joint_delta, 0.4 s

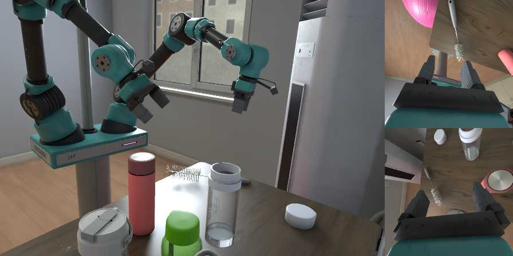R joints -19 24 115 -13 6 8, 636 -95 323, 56 43 -70, 37 -89 -25, 94. L joints -7 41 73 -15 77 33, 692 255 297, -15 -7 -99, 33 -95 2, 56. Camera 1257 -579 493, -67 69 -27, 71 70 5

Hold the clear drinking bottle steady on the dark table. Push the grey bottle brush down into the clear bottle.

R507548512611329367500 L520532479508487524500
